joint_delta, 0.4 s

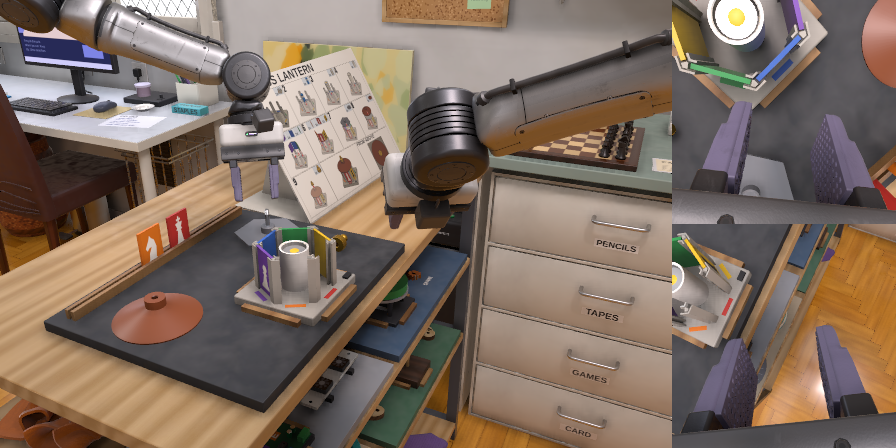R joints 55 36 -124 122 -15 -57 88, 302 -69 208, 50 46 -74, 68 -73 0, 44. L joints 30 50 -73 101 73 -66 90, 316 222 156, -29 -31 -91, -72 69 0, 44. Torso joints 672. Base. Camera -287 -407 513, 71 56 -43, 61 -79 -2

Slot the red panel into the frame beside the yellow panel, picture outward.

R501500500501501499499500 L515560468464542471254500 B500500500
